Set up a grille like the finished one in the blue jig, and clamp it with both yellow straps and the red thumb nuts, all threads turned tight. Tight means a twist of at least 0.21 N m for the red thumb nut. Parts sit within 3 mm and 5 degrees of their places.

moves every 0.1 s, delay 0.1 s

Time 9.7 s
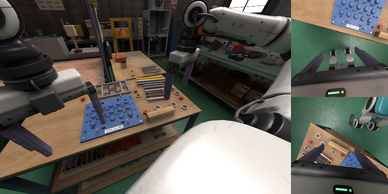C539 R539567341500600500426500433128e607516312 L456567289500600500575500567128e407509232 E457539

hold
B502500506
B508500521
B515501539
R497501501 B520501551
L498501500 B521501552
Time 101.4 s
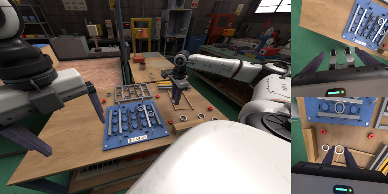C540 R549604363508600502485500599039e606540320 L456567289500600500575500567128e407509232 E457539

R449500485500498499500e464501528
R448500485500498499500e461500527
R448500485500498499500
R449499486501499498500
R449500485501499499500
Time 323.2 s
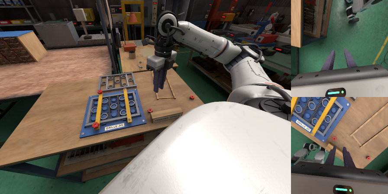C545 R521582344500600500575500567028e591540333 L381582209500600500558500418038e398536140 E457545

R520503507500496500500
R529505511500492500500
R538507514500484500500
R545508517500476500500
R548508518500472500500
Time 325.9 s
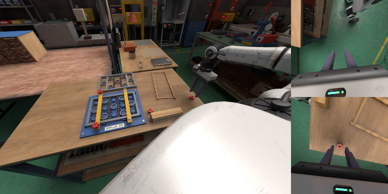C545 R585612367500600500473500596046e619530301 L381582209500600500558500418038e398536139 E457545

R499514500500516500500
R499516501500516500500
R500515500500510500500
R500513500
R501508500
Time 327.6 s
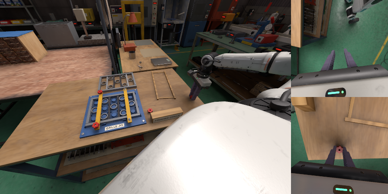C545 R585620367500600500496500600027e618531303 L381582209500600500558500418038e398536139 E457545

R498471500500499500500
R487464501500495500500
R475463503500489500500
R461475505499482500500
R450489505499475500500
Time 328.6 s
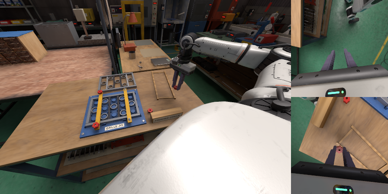C545 R551601371501600499437501577027e606538321 L381582209500600500558500418038e398536140 E457545

R445500507500466501500e462511528
R445500506501466500500
R445500506501466500500
R445501506500466501500
R445500506500466501500
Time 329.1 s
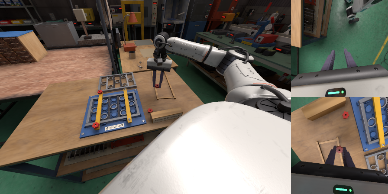C545 R521602375501600500403501523027e584544336 L381582209500600500558500418038e398536140 E457545

R445500506501466500500
R445500506501466500500
R446500506501468501500
R446500507501472501500
R447501506501479501500
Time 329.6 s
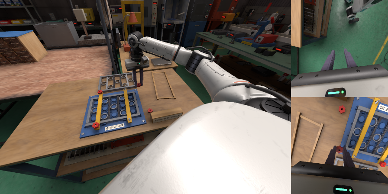C545 R489602380500600499410500457027e550546344 L381582209500600500558500418038e398536139 E457545

R450503506501486500500
R464507505501493500500
R479511503
R492509502
R498505501500500501500
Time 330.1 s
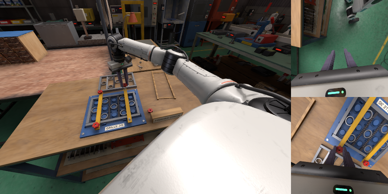C545 R470604382501600500419501441027e532545342 L381582209500600500558500418038e398536140 E457545

R500502500
hold
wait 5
R501500500
hold
hold
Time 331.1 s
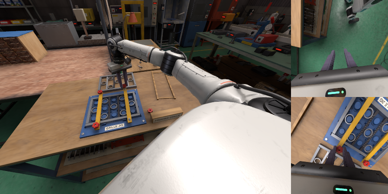C545 R469606382500600500419500441027e532545342 L381582209500600500558500418038e398536139 E457545

hold
R500501500500499500500
R501502500500497500500
R501503499500494500500
R501504499500490500500
R500505500500489500500
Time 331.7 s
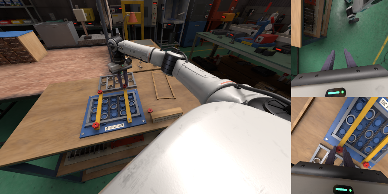C545 R469607382500600500422500437027e532546342 L381582209500600500558500418038e398536139 E457545

R500506500500490500500
R500506499500492500500
R500505500
R500504500500499500500
hold
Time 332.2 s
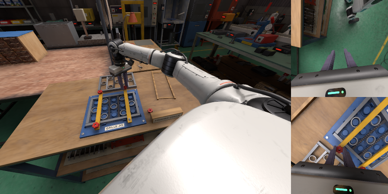C545 R469610382500600500433500426027e532547342 L381582209500600500558500418038e398536139 E457545

hold
R500501500500523500500
R500501500500546500500
R500501500500555500500
R500501500500556500500
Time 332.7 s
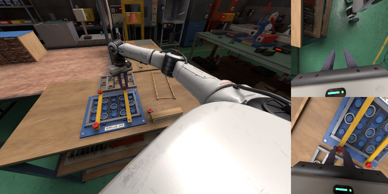C545 R469610382500600500412500452027e532547342 L381582209500600500558500418038e398536140 E457545

R500501500500556500500
R500501500500556500500
R500501500500556500500
R501501500500556500500
R501501500500556500500
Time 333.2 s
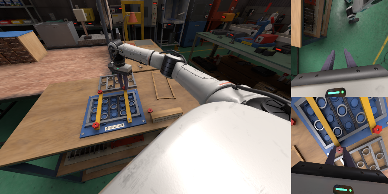C545 R469610382500600500414500552027e532548341 L381582209500600500558500418038e398536140 E457545

R501501500500556500500
R501501500500556500500
R501501500500556500500
R501501500500556500500
R501501500500556500500
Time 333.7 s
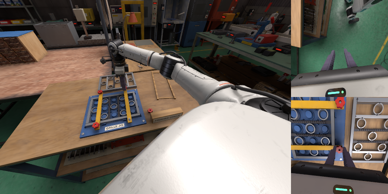C545 R469610382500600500502500600027e531549341 L381582209500600500558500418038e398536139 E457545

R501501500500556500500
R501500500500556500500
R501500500500556500500
R501500500500556500500
R501500499500556500500
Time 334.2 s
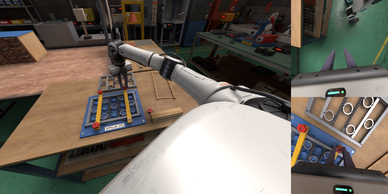C545 R469610383500600500588500548027e531551341 L381582209500600500558500418038e398536139 E457545

R501500499500556500500
R501500499500556500500
R501500499500555500500
R501500499500555500500
R501500499500556500500e499508498
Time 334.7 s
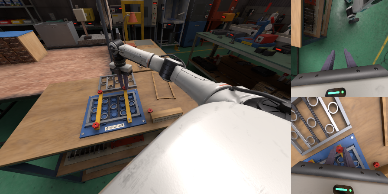C545 R469610383500600500586500448027e531552341 L381582209500600500558500418038e398536139 E457545

R501500499500556500500
R500500499500556500500
R500500499500556500500
R500500499500552500511
R500500499500533500500
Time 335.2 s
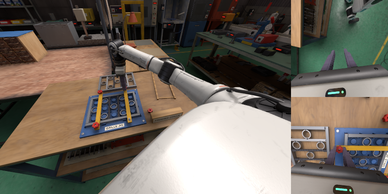C545 R469610382500600500498500400027e530555340 L381582209500600500558500418038e398536139 E457545

hold
hold
R500500500
hold
hold
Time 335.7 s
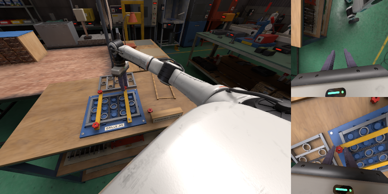C545 R469610382500600500470500405038e530556339 L381582209500600500558500418038e398536140 E457545

hold
R500499501500476500500
R500499501500452500500
R500500500500443500500
R500501500500442500500
R499500500500441500500
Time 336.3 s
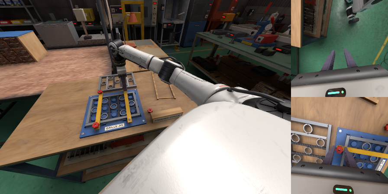C545 R469610382500600500536500407038e530554340 L381582209500600500558500418038e398536140 E457545

R499500500500442500500
R500500500500442500500
R500500500500442500500
R500500501500442500500
R499499500500442500500
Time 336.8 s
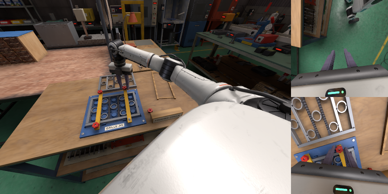C545 R469610382500600500599500489038e531552341 L381582209500600500558500418038e398536140 E457545

R500500500500442500500
R500500500500441500500
R500500500500441500500
R500500500500442500500
R500500499499442500500
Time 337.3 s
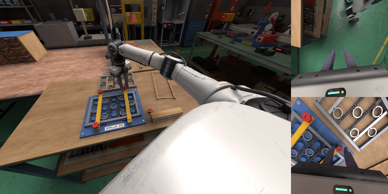C545 R469610382500600500546500589038e532549341 L381582209500600500558500418038e398536140 E457545

R500500500499442500500
R499500500500442500500
R500500500500442500500
R500500500500442500500
R500500500500442500500
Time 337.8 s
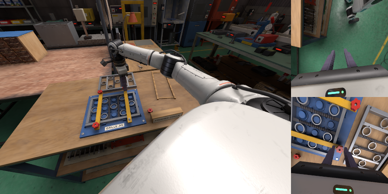C545 R469610382500600500452500588038e532548341 L381582209500600500558500418038e398536140 E457545

R501500500500442500500
R501500500500442500500
R500500500500442500500
R499500500500446500462
R500500500500466500500
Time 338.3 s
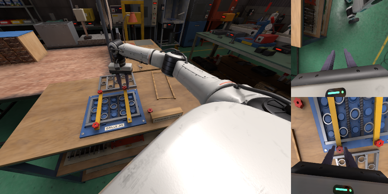C545 R469610382500600500401500490038e533547342 L381582209500600500558500418038e398536140 E457545

R501500500500487500500
hold
hold
hold
hold
hold
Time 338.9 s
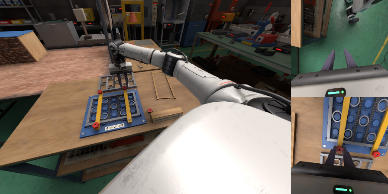C545 R469610382500600500402500478027e533547342 L381582209500600500558500418038e398536140 E457545

R500500500500525499500
R500500500500549499500e496506498
R500500500500557500500
R501500500499558500500
R501500500499559500500
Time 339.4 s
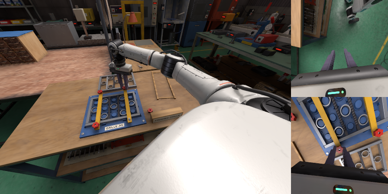C545 R469610382500600500416500554027e532548341 L381582209500600500558500418038e398536140 E457545

R501500500500559500500
R501500500500558500500
R501500500499558500500
R501500500499558500500
R501500500500558500500
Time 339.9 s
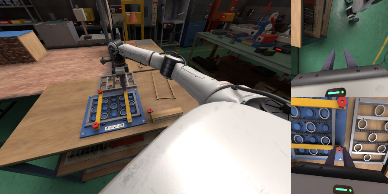C545 R469610382500600500498500600027e532549341 L381582209500600500558500418038e398536140 E457545

R501500500500559500500
R501500499500559500500
R501500499500558500500
R501500499500558500500
R501500499500558500500
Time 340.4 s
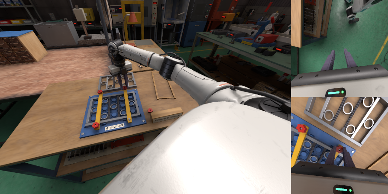C545 R469610382500600500593500538027e531551341 L381582209500600500558500418038e398536139 E457545

R501500499500558500500
R501500499500558500500
R500500499500559500500
R500500499500559500500
R500500499500558500500
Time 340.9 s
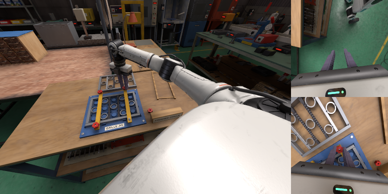C545 R469610383500600500582500443027e531552340 L381582209500600500558500418038e398536140 E457545

R500500499500558500500e499507498
R500500499500558500500
R500500500500558500500
R500500500500554500511
R500500500500534500500
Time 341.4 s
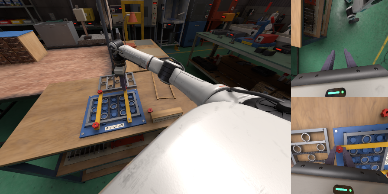C545 R469610382500600500489500401027e530555340 L381582209500600500558500418038e398536140 E457545

R500500500500513500500
hold
hold
hold
R500500500500475500500
R500500500500451500500
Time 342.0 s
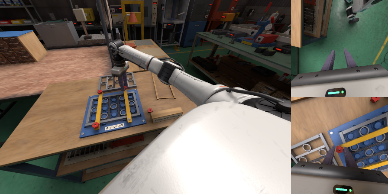C545 R469610382500600500469500405038e530555340 L381582209500600500558500418038e398536140 E457545

R500500500501443500500
R500500500500442500500
R500499500500442500500
R500499500500442500500
R500500500500442500500
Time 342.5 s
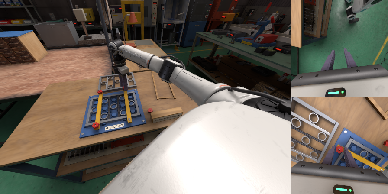C545 R469610382500600500564500423038e531553340 L381582209500600500558500418038e398536140 E457545

R500500500500442500500
R500500500500442500500
R500500500500441500500
R500500500500441500500
R500500500500442500500
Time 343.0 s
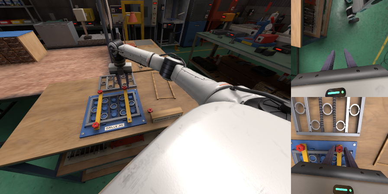C545 R469610382500600500595500532038e532550341 L381582209500600500558500418038e398536140 E457545

R500500500500442500500
R500500500500442500500
R500500500500442500500
R500500500499442500500
R500500500499442500500
